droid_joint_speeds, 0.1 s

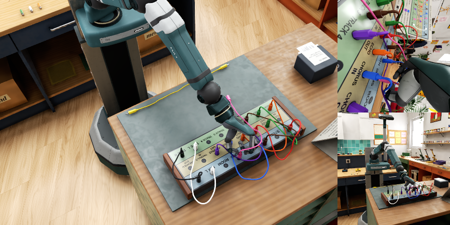R joints -19 59 76 -10 -58, 789 227 101, 62 -33 -72, 47 88 0, 7, tips 18 31 106, 18 63 108, 6 43 74. Torso joints 706. Base. Camera 1245 -135 1147, -56 16 -81, 38 92 -7

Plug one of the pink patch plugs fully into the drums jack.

[0.00, 0.00, 0.00, 0.00, 0.00, 1.00, 0.000, 0.026, 0.000, 0.005, -0.025, 0.000, 0.000, 0.000, 0.000, 0.000, 0.000, 0.000, 0.00]
